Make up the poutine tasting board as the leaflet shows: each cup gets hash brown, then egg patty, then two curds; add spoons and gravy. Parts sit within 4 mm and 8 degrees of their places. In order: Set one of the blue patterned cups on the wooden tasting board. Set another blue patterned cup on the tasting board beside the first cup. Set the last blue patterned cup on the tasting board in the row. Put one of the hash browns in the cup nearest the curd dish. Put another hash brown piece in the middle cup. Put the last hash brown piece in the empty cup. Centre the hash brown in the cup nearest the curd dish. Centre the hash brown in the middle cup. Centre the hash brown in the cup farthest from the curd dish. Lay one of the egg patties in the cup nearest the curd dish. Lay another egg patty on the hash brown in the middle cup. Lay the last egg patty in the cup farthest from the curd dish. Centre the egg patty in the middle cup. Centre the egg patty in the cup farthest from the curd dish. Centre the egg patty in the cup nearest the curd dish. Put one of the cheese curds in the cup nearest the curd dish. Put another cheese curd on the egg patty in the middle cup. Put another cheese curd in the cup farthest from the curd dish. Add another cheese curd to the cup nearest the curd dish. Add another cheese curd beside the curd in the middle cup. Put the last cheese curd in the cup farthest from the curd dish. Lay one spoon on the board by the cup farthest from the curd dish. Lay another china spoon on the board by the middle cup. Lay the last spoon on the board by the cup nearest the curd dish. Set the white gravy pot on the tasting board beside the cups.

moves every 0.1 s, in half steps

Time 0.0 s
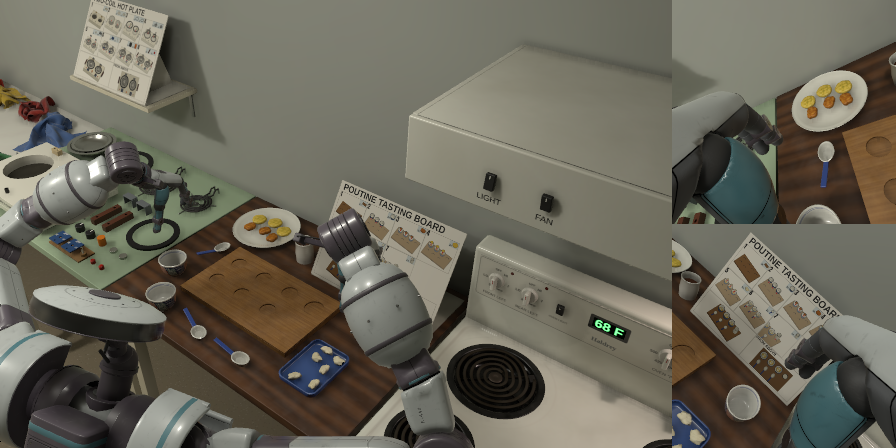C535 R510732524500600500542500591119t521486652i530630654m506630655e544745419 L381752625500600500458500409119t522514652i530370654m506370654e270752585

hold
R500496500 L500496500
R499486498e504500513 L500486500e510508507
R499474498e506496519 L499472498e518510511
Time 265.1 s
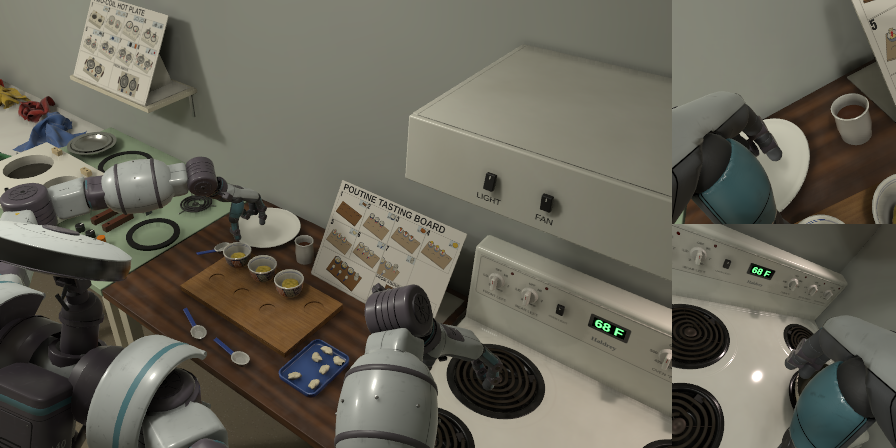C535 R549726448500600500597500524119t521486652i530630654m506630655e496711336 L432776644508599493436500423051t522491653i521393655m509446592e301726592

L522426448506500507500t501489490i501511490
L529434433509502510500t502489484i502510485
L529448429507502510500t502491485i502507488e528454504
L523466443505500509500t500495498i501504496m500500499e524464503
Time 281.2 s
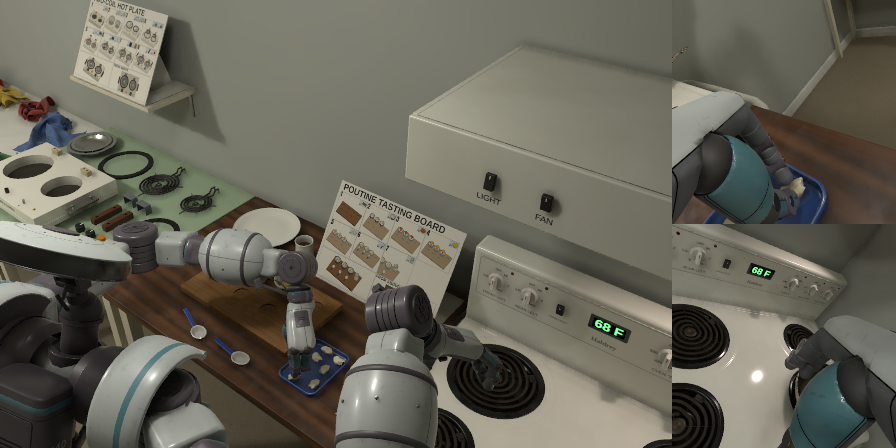C535 R549727448500600500597500524119t521486652i530630654m506630655e496711336 L471797524489599495472502596000t522454652i525428654m509445586e367751585

L499460504500496500500t499502501i499498501m500500507
L499468504t500499501i500502501
Lt500497501
Lt500496500i501505500
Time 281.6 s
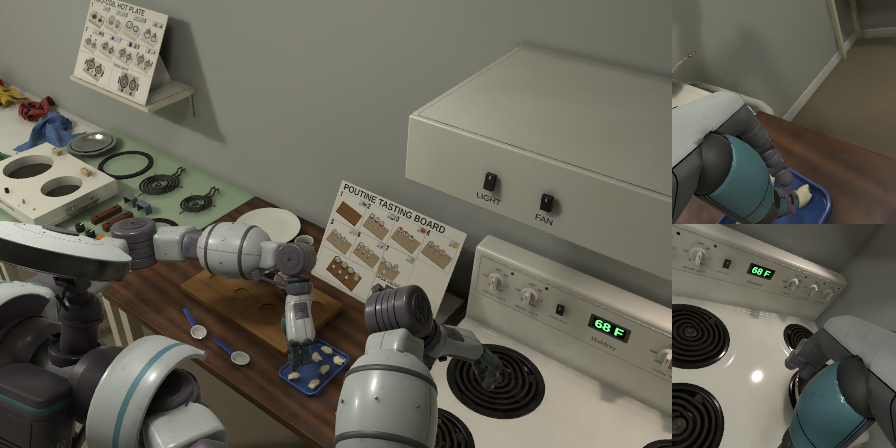C535 R549726448500600500597500524119t521486652i530630654m506630655e496711336 L470792524490599494471502596000t522454653i524429655m509445592e367748586

L500500500t499500500i500502500
L500498500t500506500i499495500
L500496500t500510500i499491500
L500494500500498500500t500510500i499490500
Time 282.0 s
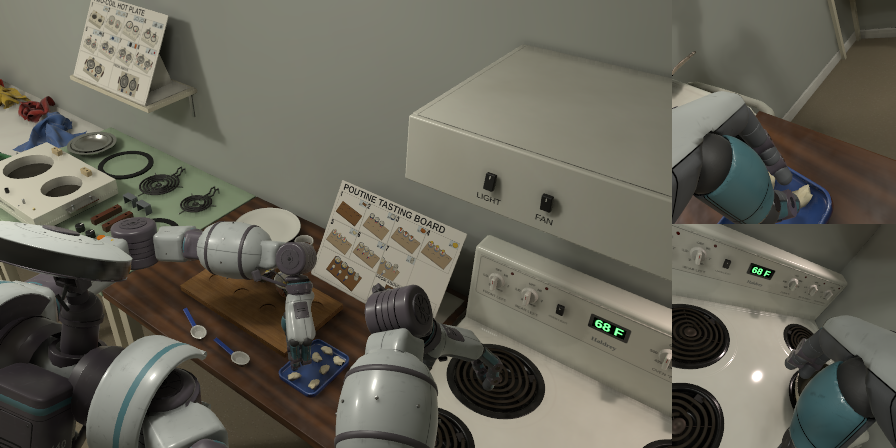C535 R549726448500600500597500524119t521486652i530630654m506630655e496711336 L471792524490599494471502596004t521459653i524425655m509445592e367748586

L499490498i499493500
L501494496500494500500
L500502494499490498500
L500506494
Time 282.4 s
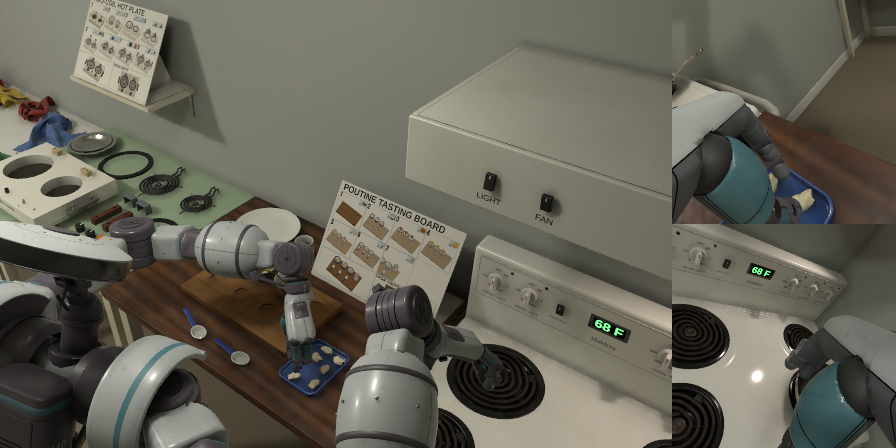C535 R549727448500600500597500524119t521486652i530630654m506630655e496711336 L471791523491599494466503594011t521464653i523420655m509445592e366748586

L499504498
hold
hold
L500516500500498500500
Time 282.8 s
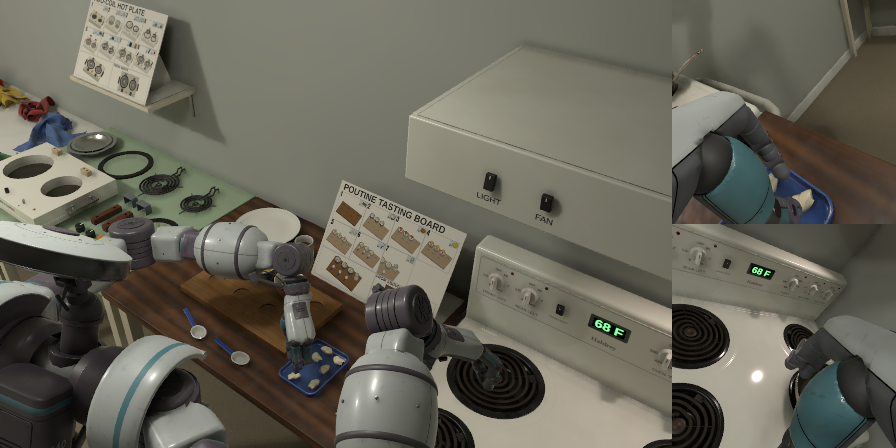C535 R549727448500600500597500524119t521486652i530630654m506630655e496711336 L471791523491599494466503594011t521464653i523420655m509445592e365748586

L498532501501496502500
L498540501
L501536502500498500500e494512500
L500530500
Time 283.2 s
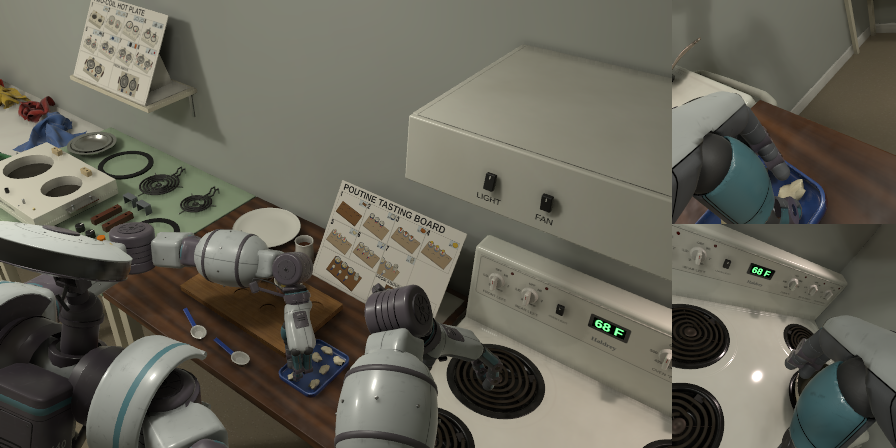C535 R549727448500600500597500524119t521486652i530630654m506630655e496711336 L471800523490599493464503593011t521464653i523420655m509445593e364752585

L498522501
L498512501
hold
hold
hold
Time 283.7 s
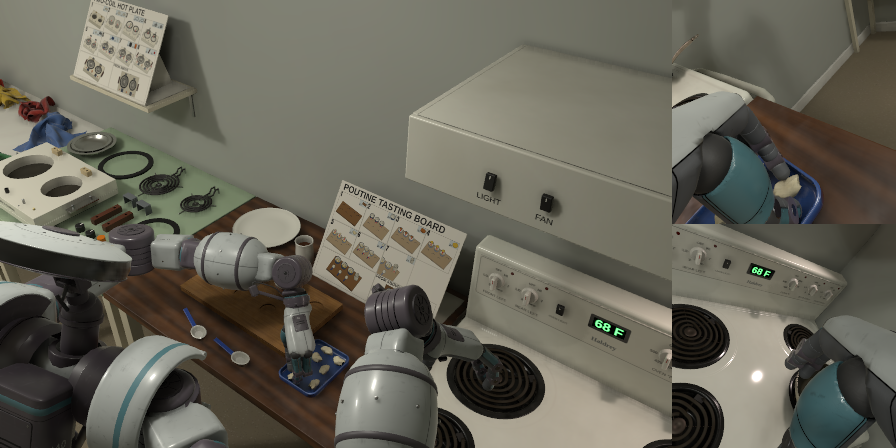C535 R549726448500600500597500524119t521486652i530630654m506630655e496711337 L470801523490599494464502593010t521464653i523420655m509445593e364753585

Lt500496500i500504500
Lt500495500i501506500
Lt500495500i501506500
Lt500495500i501506500
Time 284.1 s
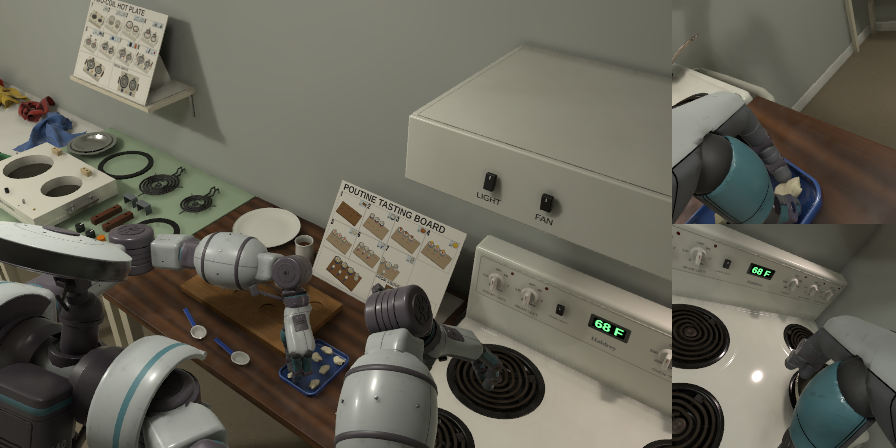C535 R549726448500600500597500524119t521486652i530630654m506630655e496711337 L470801524490599494464502593005t521461654i524424655m509445593e364753585

Lt500498499i500503499
L502502499t501496499i501504499m500500498
Lm500501496
Lt501494499i501505499
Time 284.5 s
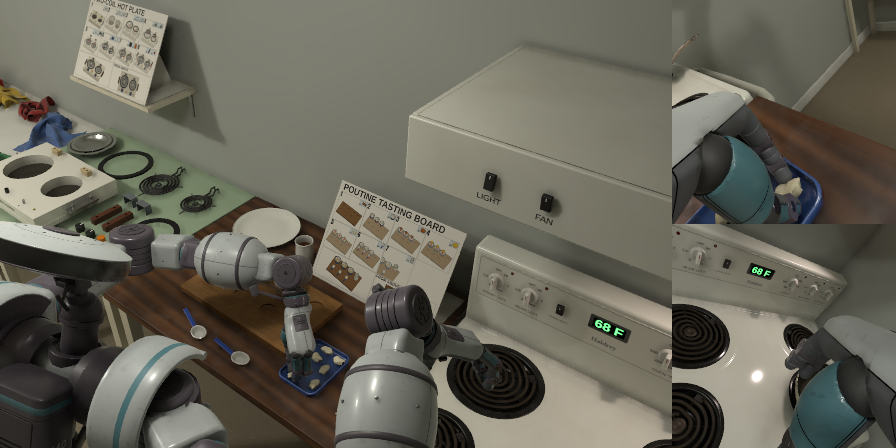C535 R549727448500600500597500524119t521486652i530630654m506630655e496711337 L470801524490599494464502593004t521460653i524426655m509446590e364753585

Lt500494499m500500496
hold
hold
hold
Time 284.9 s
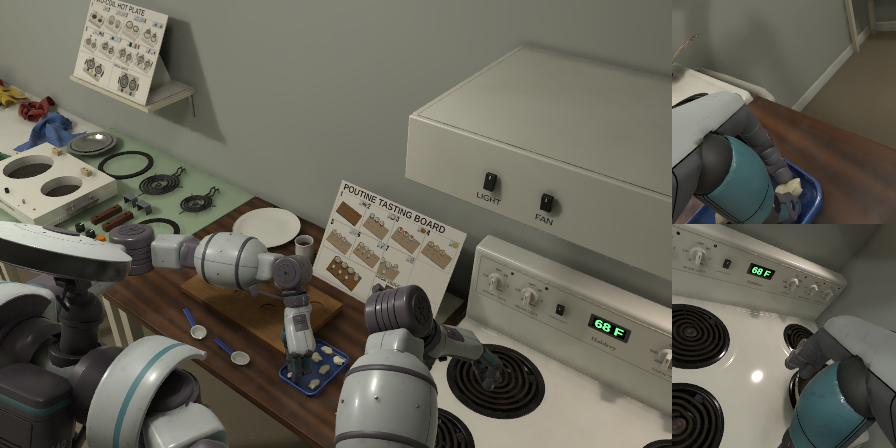C535 R549726448500600500597500524119t521486652i530630654m506630655e496711337 L470801524490599494464502593003t521460653i524427655m509445587e364753585

L500500500m500500498
hold
L500498500
hold
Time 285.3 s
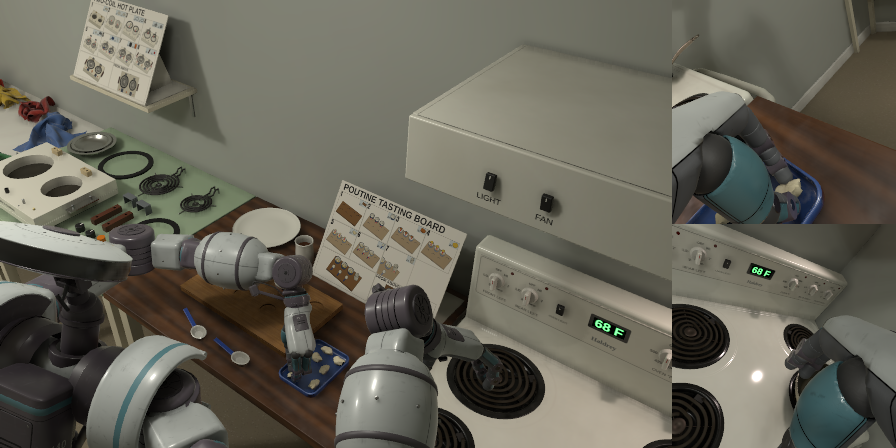C535 R549727448500600500597500524119t521486652i530630654m506630655e496711337 L470801524490599494464502593002t521459653i524427655m509445585e364753585

L500496500
L500496500
L500494500
L500492500
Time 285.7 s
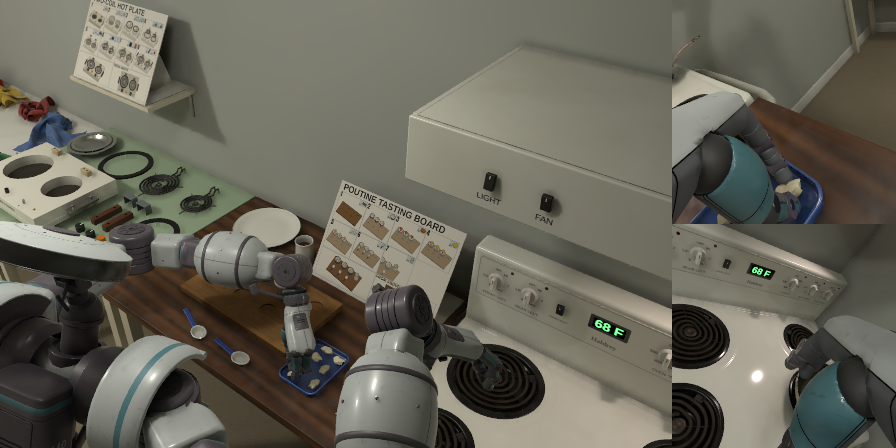C535 R549727448500600500597500524119t521486652i530630654m506630655e496711337 L470800524490599494464503593002t521459653i524427655m509445585e364753585

L500490500
L500488500
L500484500
L500478500500498500500
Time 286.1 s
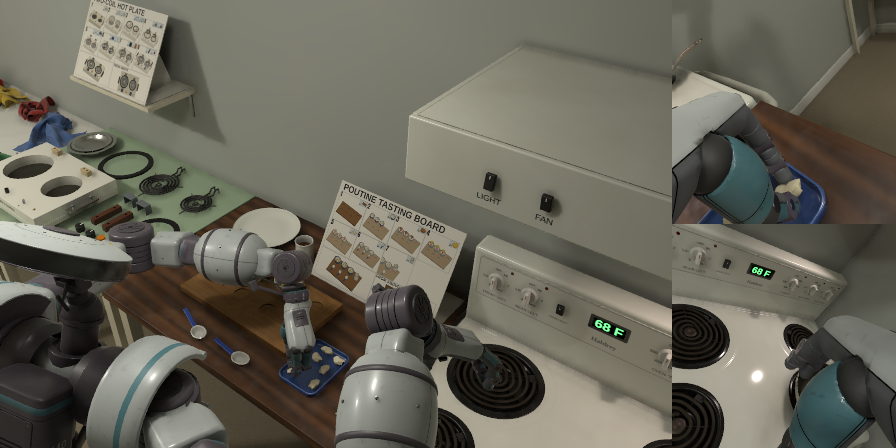C535 R549727448500600500597500524119t521486652i530630654m506630655e496711337 L470797524490599494464502593002t521459653i524427655m509445585e364752586

L501464502500496500500t502495499
L499452511500492500500e492470509
L499450532500478500500e470466517
L495456554500460500500e446468522
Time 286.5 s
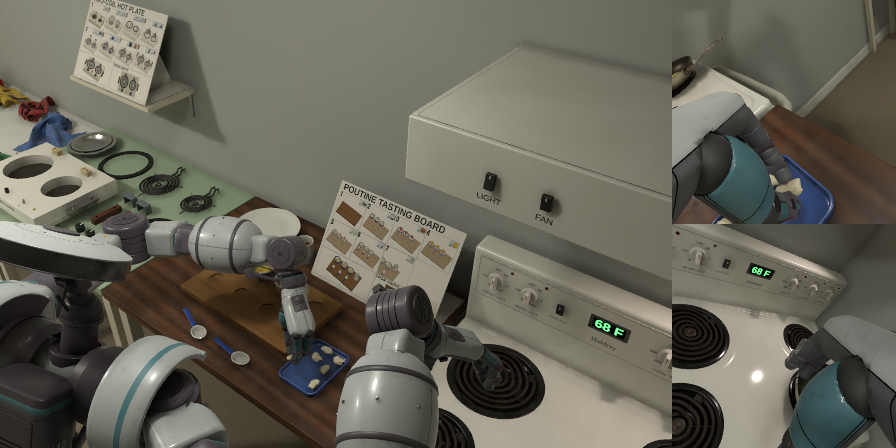C535 R549727448500600500597500524119t521486652i530630654m506630655e496711336 L470788528491599493452502588001t522458653i524427655m509445585e361746588

L491472576498444501500e422476525
L490482588500434500500t499498499e411476524
L489492593500430500500i500501500e410478520
L491490590499432498500t499500501i500500501m500500508e415472516
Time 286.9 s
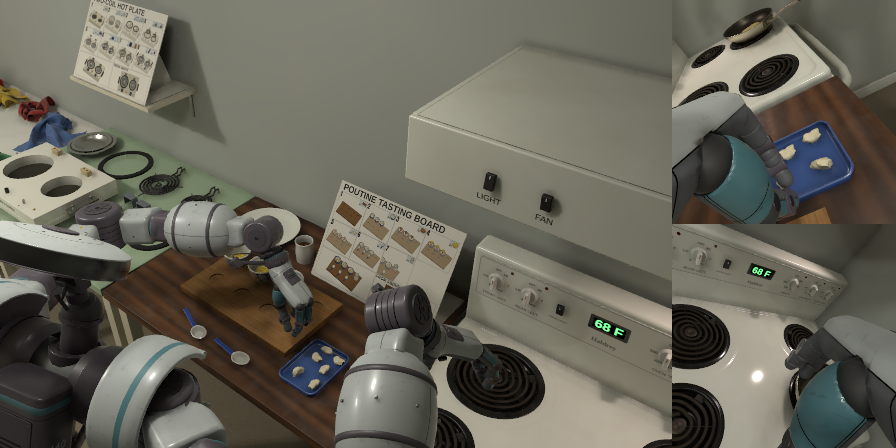C535 R549726448500600500597500524119t521486652i530630654m506630655e496711336 L468784546495599489417502556000t522454652i525431654m509445585e344740593

L496494557499456498500t500499501i500502501
Lt500498501i500503501
L502502499t500496500i500505500
L502500499500500500500t500499500i500502500
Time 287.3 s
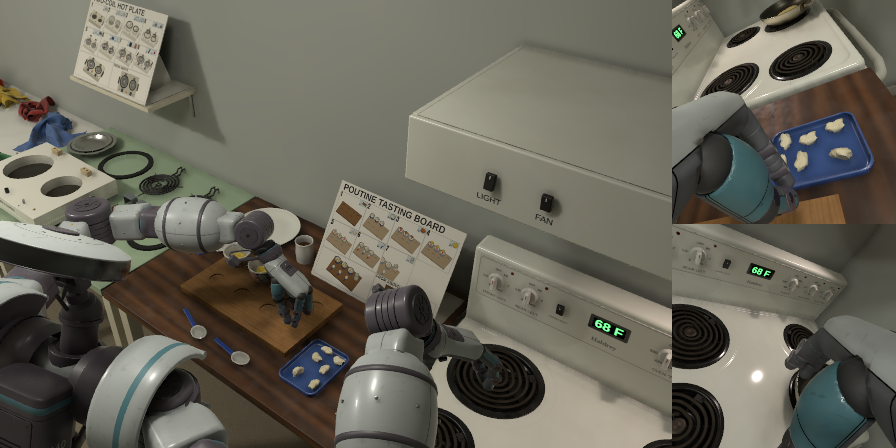C535 R549727448500600500597500524119t521486652i530630654m506630655e496711336 L468783551497599488410502544000t522452653i525433656m509445593e338738594

Lt499504500i499494499
Lt500508500i499490499
L508502491t500511500i498483501
L522508477500502500500i499490500
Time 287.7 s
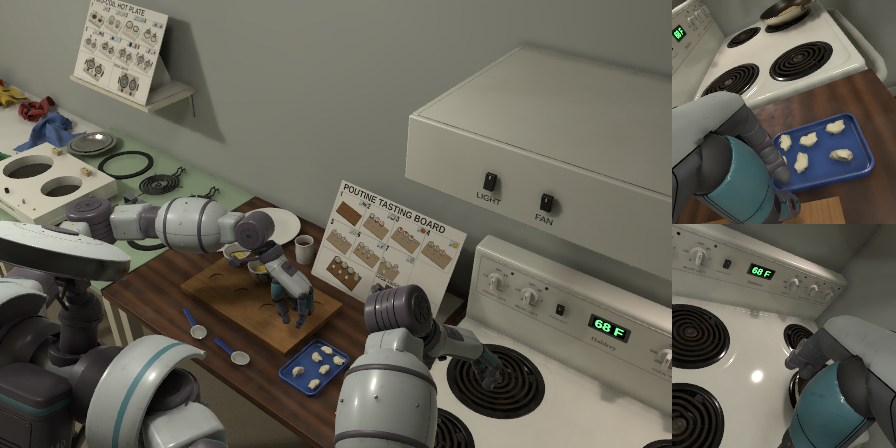C535 R549726448500600500597500524119t521486652i530630654m506630655e496711336 L469783550497599488410503544004t521459653i524424655m509445593e338738594

L543516456500504500500
L562524440502506499500e573508487
L571528427502508499500e585508484
L571528427502506499500e586510479
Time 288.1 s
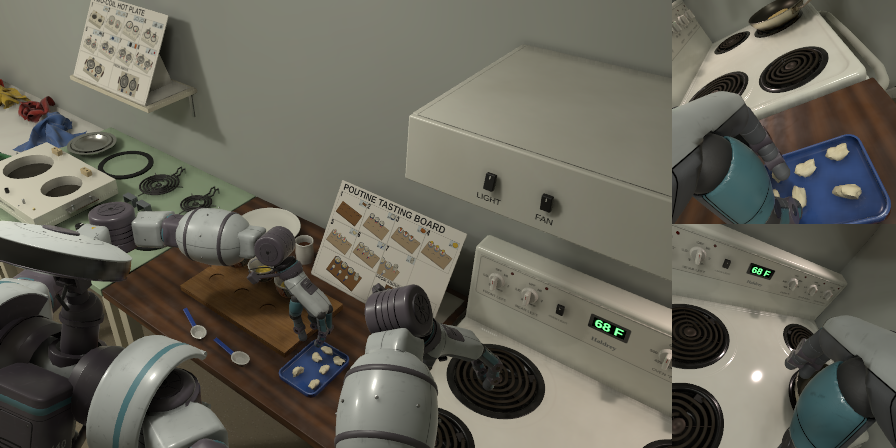C535 R549727448500600499597500524119t521486652i530630654m506630655e496711337 L482789537496599488413502549011t522464653i523420655m509445593e353740591

L555524440502504499500e569512480
L538514460501504498500e546506485
L519508480
L507502494
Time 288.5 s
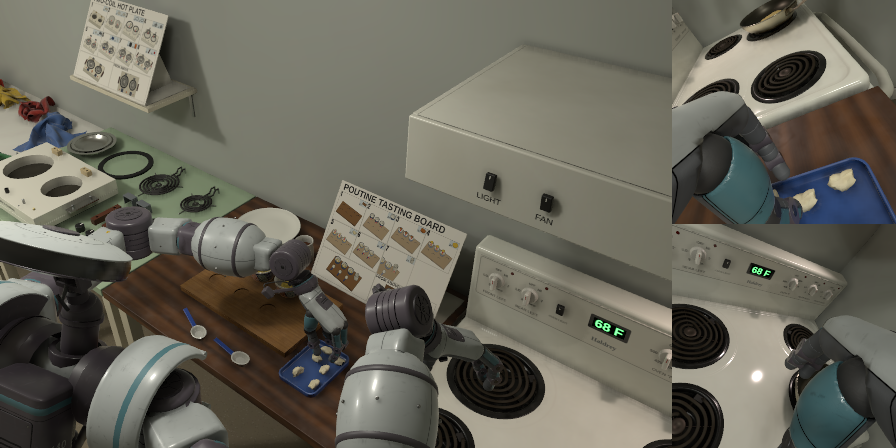C535 R549727448500600500597500524119t521486652i530630654m506630655e496711336 L490791530496599489414502551011t522464653i523420655m509445593e364741588

hold
hold
L496516501
L494534502
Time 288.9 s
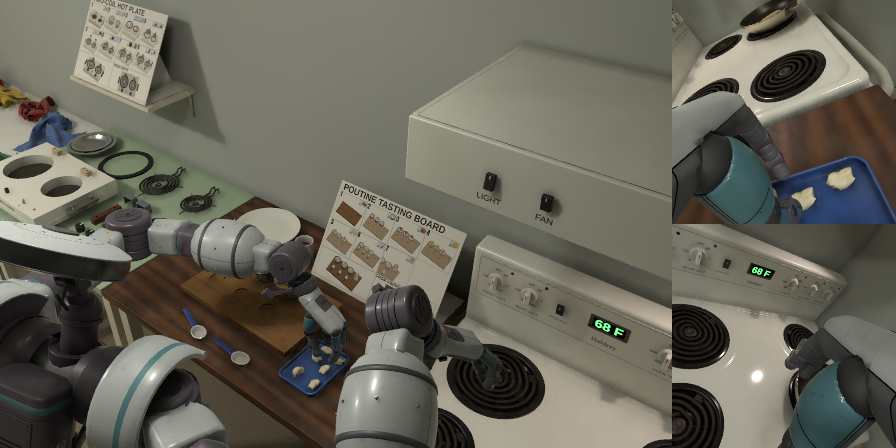C535 R549727448500600500597500524119t521486652i530630654m506630655e496711336 L489794529496599489414502550011t522464653i523420655m509445593e364742588

L494542502500502500500
L496536501
L498530501
L498522501
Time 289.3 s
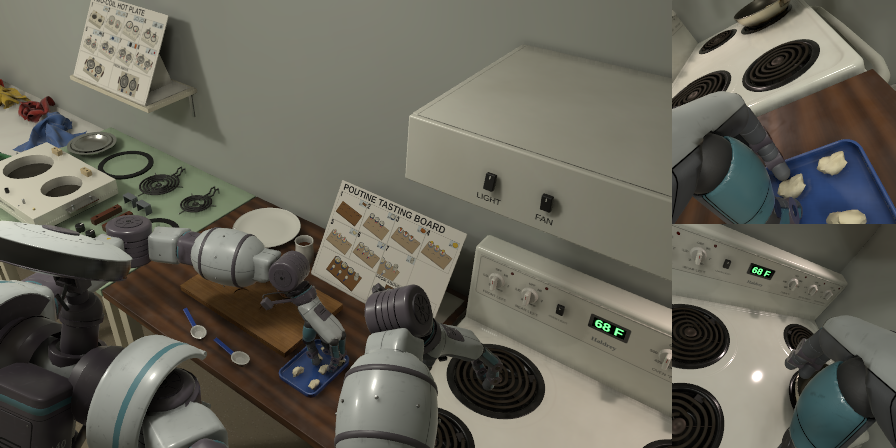C535 R549726448500600500597500524119t521486652i530630654m506630655e496711336 L489801530496599489414502551011t522464653i523420655m509445593e363748587

L500512500
hold
hold
hold
Lt500496500i500504500
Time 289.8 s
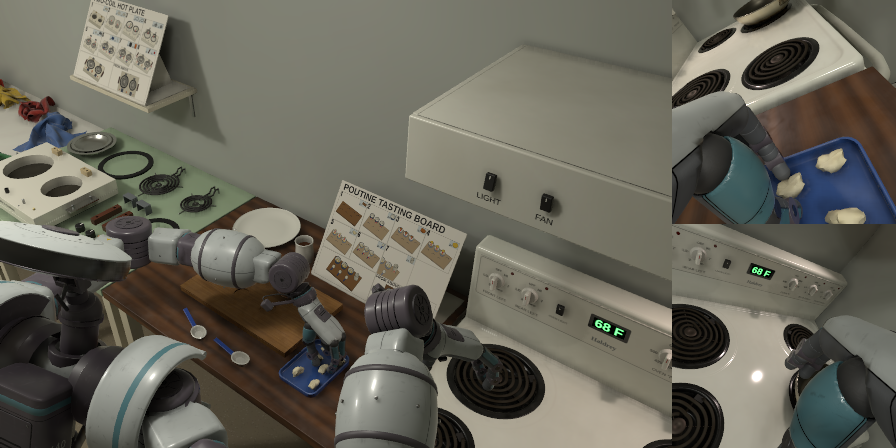C535 R549726448500600500597500524119t521486652i530630654m506630655e496711336 L488802530496599489414502551011t522464653i523420655m509445593e363748587

Lt500495500i501505500
L499502498i501505500
Lt500495500i501505500
L500502500t500499499i500502499
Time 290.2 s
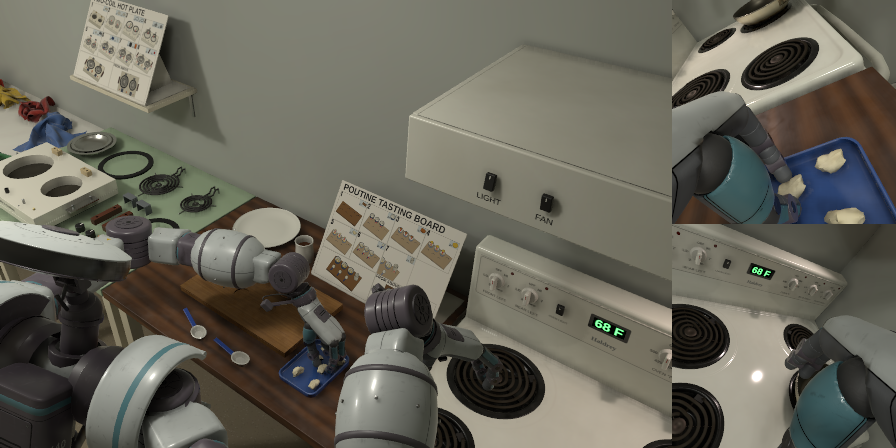C535 R549726448500600500597500524119t521486652i530630654m506630655e496711336 L488801530496599489414502551005t521461654i524425655m509445593e363748587

Lt501496499i500503499m500500497
Lm500501496
Lt500495499i500504499
Lm500500496
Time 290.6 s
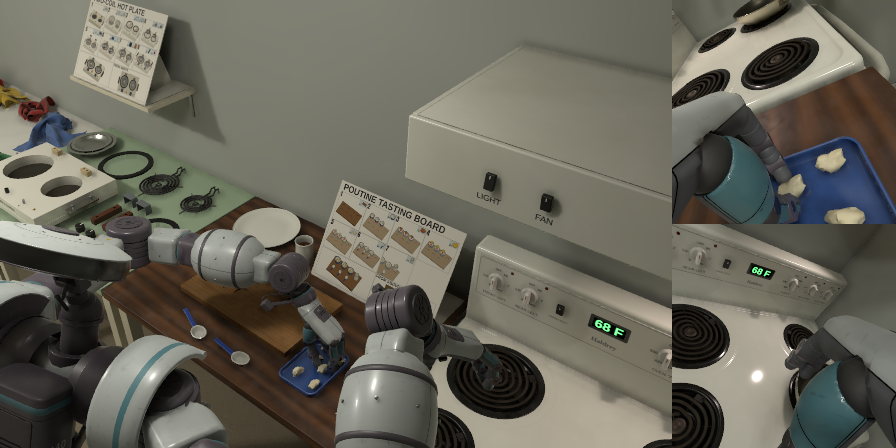C535 R549726448500600500597500524119t521486652i530630654m506630655e496711336 L488802530496599489414502551004t521460653i524425655m509446589e363748587

hold
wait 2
Lm500500499
Lt500497500i500502500
Lm500501500
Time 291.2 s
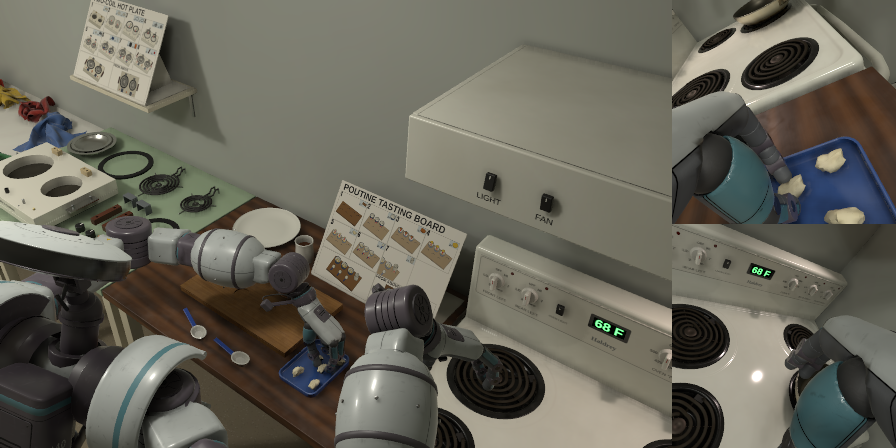C535 R549726448500600500597500524119t521486652i530630654m506630655e496711336 L488802530496599489414502551004t521460653i524426655m509445586e363748587

L500500500m500500501
L500500500m500500502e499494502
L502498499t501498499
L500496500
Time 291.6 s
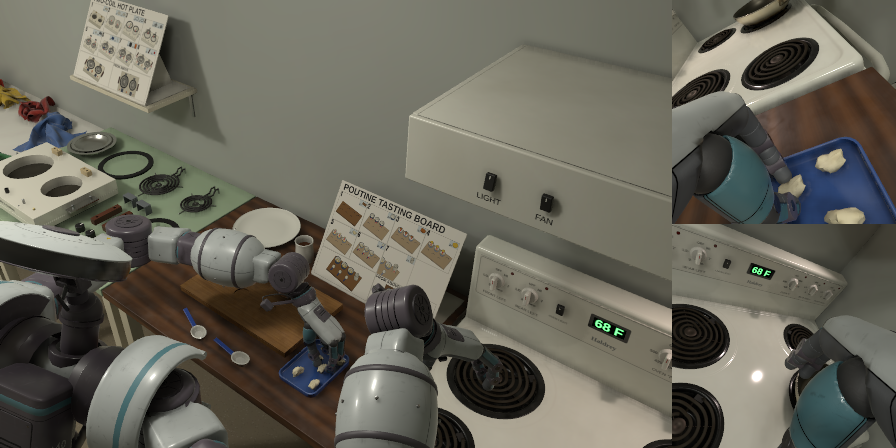C535 R549727448500600500597500524119t521486652i530630654m506630655e496711337 L488801530496599489414502551004t521460654i524426655m509446588e363747587

L500496500m500500501
L500496500
Lt500499500
hold
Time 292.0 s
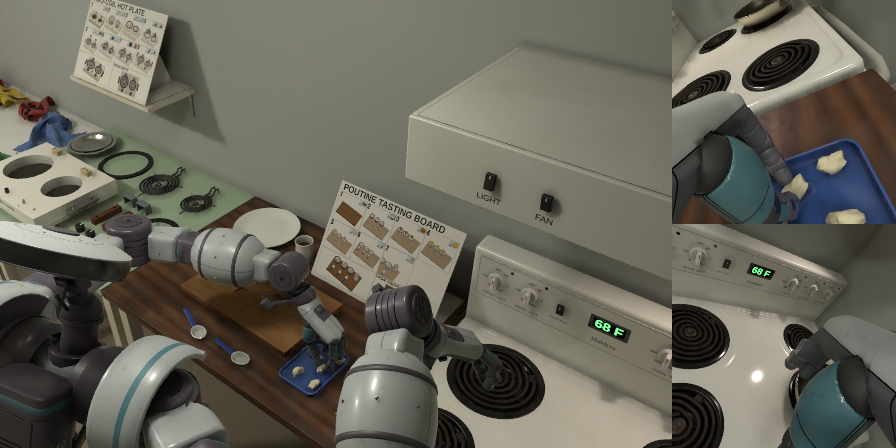C535 R549726448500600500597500524119t521486652i530630654m506630655e496711336 L488801530496599489414502551001t522458653i524427655m509446589e363747587

hold
L498500501t499500500i500499500m500500501
Lt500503500i500496500m500500502
L497500503t500506500i499493500m500500504
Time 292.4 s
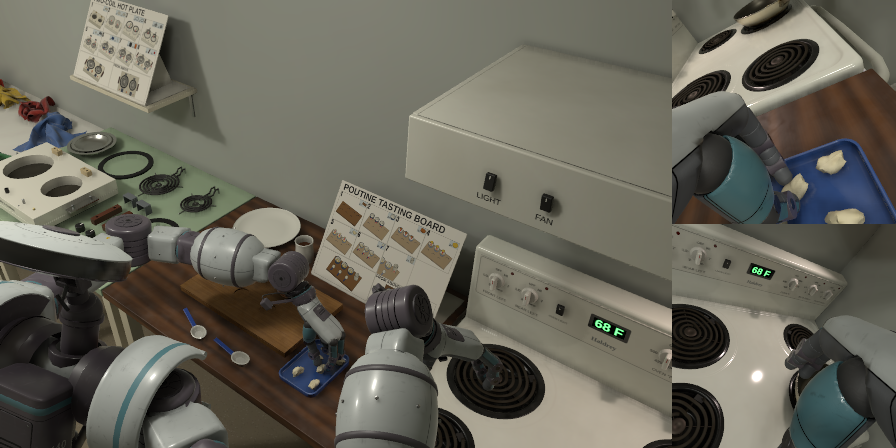C535 R549727448500600500597500524119t521486652i530630654m506630655e496711337 L488801530496599489414502551002t521458653i524426655m509446590e362747587

Lt500507500i499492500
hold
hold
hold
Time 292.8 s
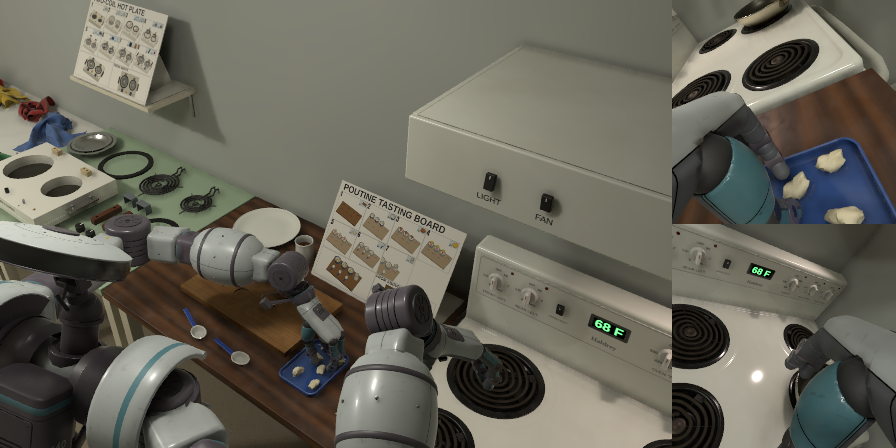C535 R549727448500600500597500524119t521486652i530630654m506630655e496711337 L488801530496599489414502551012t521465653i523419655m509446593e362747587

hold
L498500499498490499500
L497500497498478499500t500497500i500503500m500500498
L495500497499470498500t500500501i500501500m499500500
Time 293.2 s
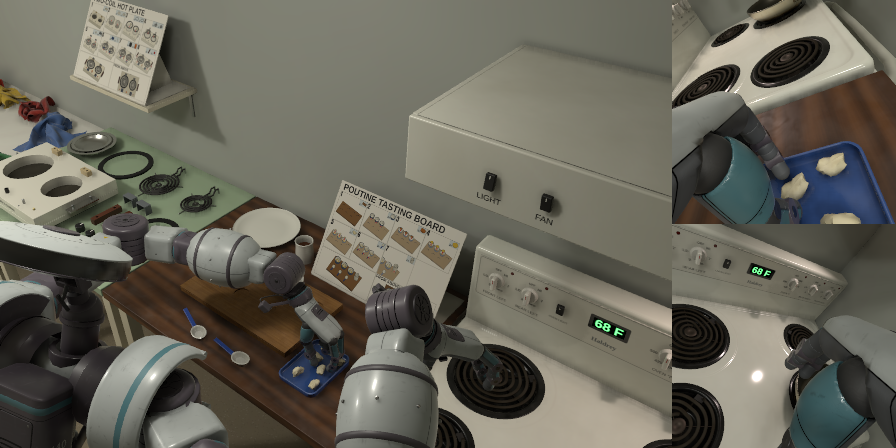C535 R549727448500600500597500524119t521486652i530630654m506630655e496711337 L488801530498599488409503542011t521464653i523420655m509445592e360747588

L494498495499464498500t500497500i500503500m500500499
L494500493499462498500t500501500i500499500m500500501e483486507
L494502495500462500500m500500501
L494500495500464500500
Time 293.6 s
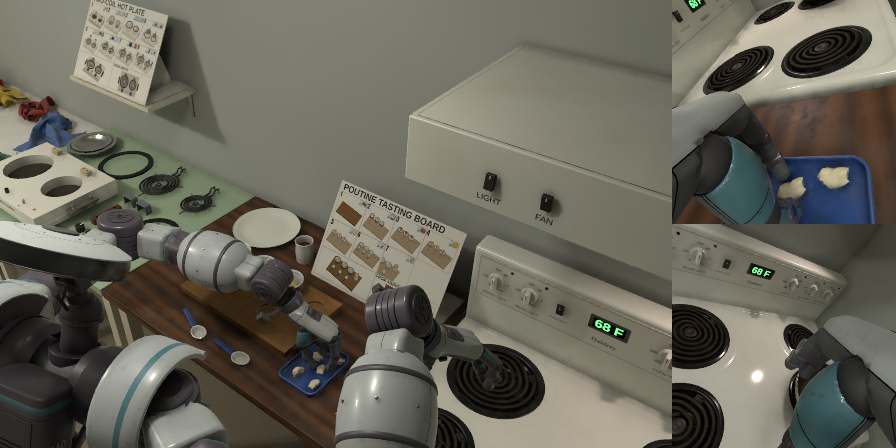C535 R549726448500600500597500524119t521486652i530630654m506630655e496711336 L487801529502599488401504515011t521464653i523420655m509446593e357744589

L496502495499470498500
L499504496501482498500
L499510498502492499500
hold
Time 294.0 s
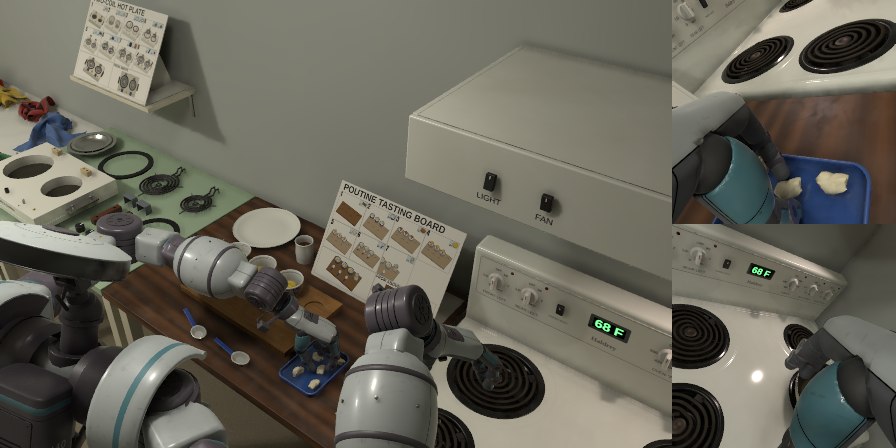C535 R549726448500600500597500524119t521486652i530630654m506630655e496711336 L486802528504599488400505503011t521464653i523419655m509446593e356747589

hold
hold
Lt500497500i500503500
L499504498t500496500i500505500
hold
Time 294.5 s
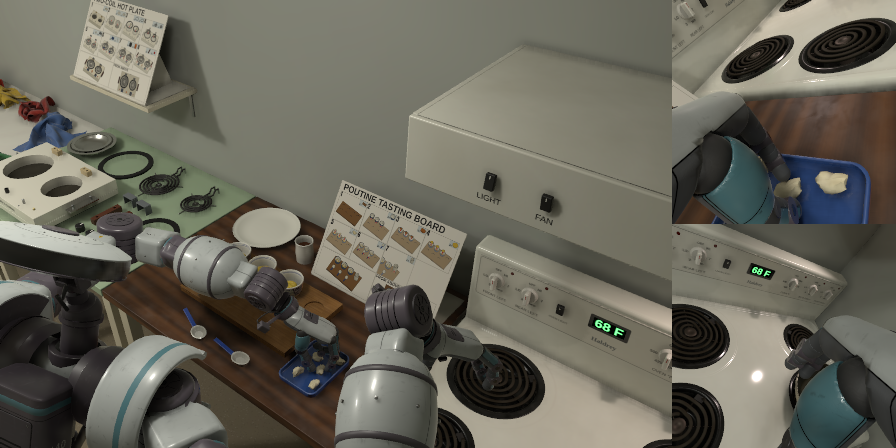C535 R549726448500600500597500524119t521486652i530630654m506630655e496711336 L486802528504599489400505503008t521462653i523423655m509446593e356747589

Lt500496500i500504500
Lt500499500
Lt501497499i501503499m500500497
Lt501496499i501504499m500501496
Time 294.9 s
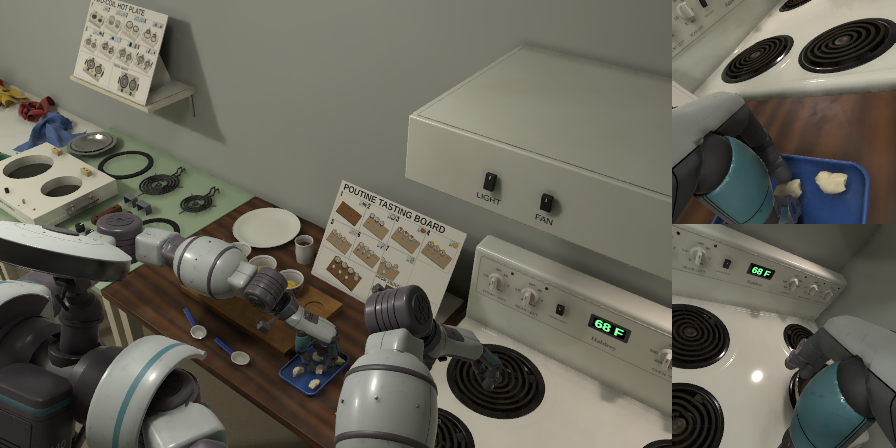C535 R549726448500600500597500524119t521486652i530630654m506630655e496711336 L486802528504599489400505503005t521461653i524425655m509445592e356747589

hold
Lm500500496
hold
Lm500499497
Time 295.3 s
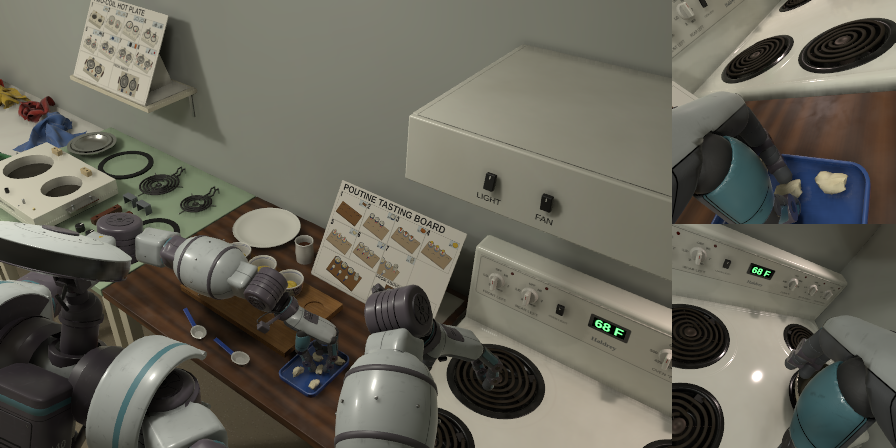C535 R549726448500600500597500524119t521486652i530630654m506630655e496711336 L486802528504599489400505503004t521460653i524426655m509446587e356747589

hold
hold
L502504501
hold
L502502499
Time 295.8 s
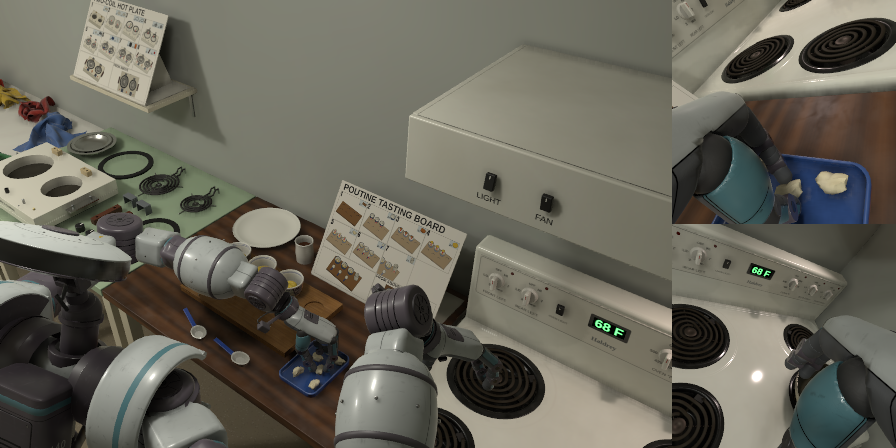C535 R549726448500600500597500524119t521486652i530630654m506630655e496711336 L486802528504599489400505503004t522460653i524426655m509445586e356747589

L502500499
hold
L500496500
L500494500
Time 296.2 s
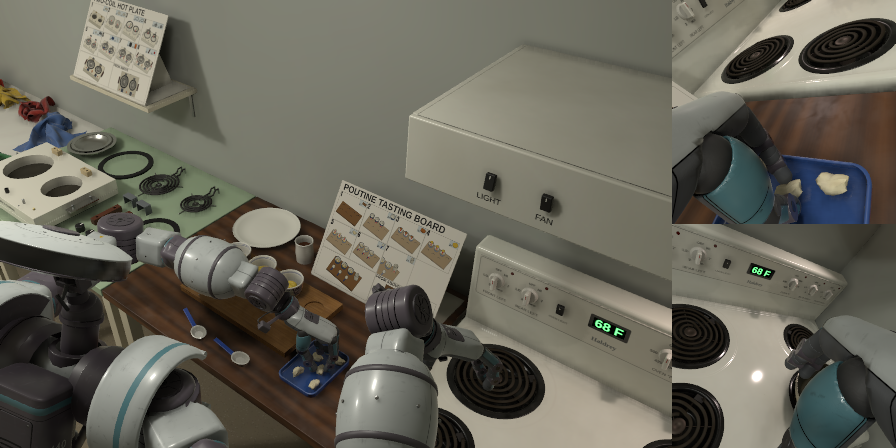C535 R549727448500600500597500524119t521486652i530630654m506630655e496711336 L487801528504599489400505503004t522460653i524426655m509445586e356747589

L500494500
L500496500501500502500
L500496500
hold
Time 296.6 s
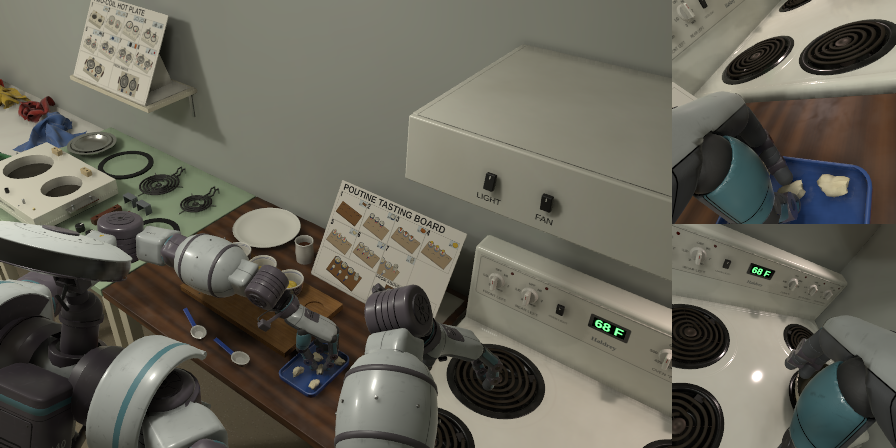C535 R549726448500600500597500524119t521486652i530630654m506630655e496711336 L487800528504599489400504503001t522458652i525428654m509445586e357746589

hold
hold
L498500501499500498500
Lt499501500i499498500m500500502
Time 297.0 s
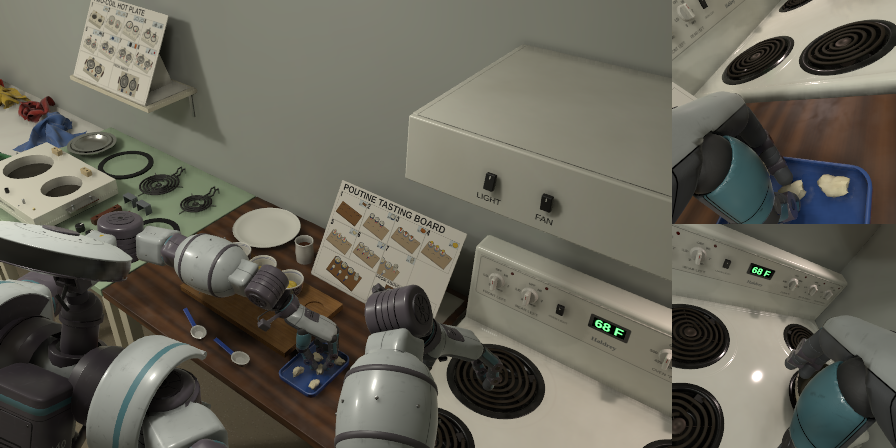C535 R549727448500600500597500524119t521486652i530630654m506630655e496711336 L486800528504599489400504503001t522458652i525428654m509445586e356746589

L498504501t499502501i499496501m500501505
L500504500500498500500m500500506
L499504498498486501500m500501504
L498502499498474501500i500499500m500500503e503508497
